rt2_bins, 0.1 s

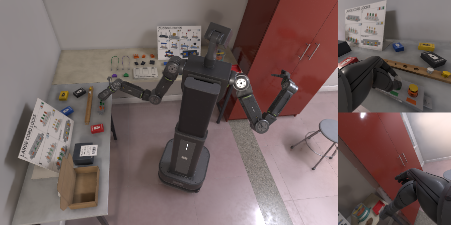R 345 -460 367, 66 68 -32, 72 -70 1, 81, tips 13 -10 103, 18 89 104, 3 90 105, -11 90 102, -24 88 86. L -43 743 56, 20 53 -82, 93 -37 -1, 3, tips 13 -28 105, 13 -50 106, 5 -37 56, -8 -34 50, -18 -34 46. Base. Camera -1031 -50 1309, 63 15 -77, 30 -95 6

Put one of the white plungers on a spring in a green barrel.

0 128 128 128 128 128 128 0 128 128 128 128 128 128 128 128 128 128 128 128 128 128 128 128 127 127 140 123 128 255 128 128 128 128 128 128 128 128 128 128 128 128 128 128 128 128 128 128
